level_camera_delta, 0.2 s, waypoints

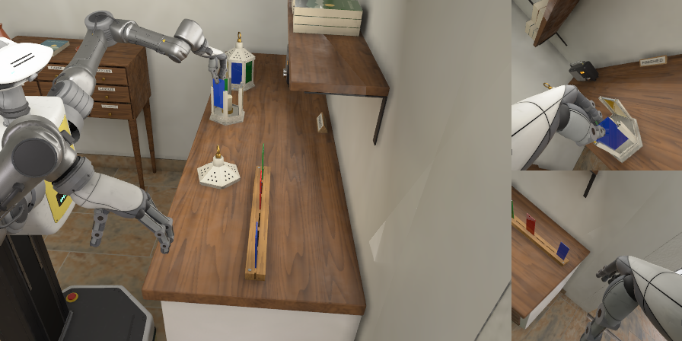R -201 524 526, 0 100 0, 100 0 4, 104, tips 9 -10 133, 25 112 135, 7 113 135, -11 113 131. L -119 621 1477, 4 100 5, -63 7 -77, 0, tips 17 -43 134, 25 -58 135, 7 -57 135, -11 -46 60. Base. Camera 1703, 2 58 82, 100 -4 0

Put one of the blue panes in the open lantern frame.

R500500500500500500500 L499531501500500500500t494484494i498507497m499508495r500501501 B500500500
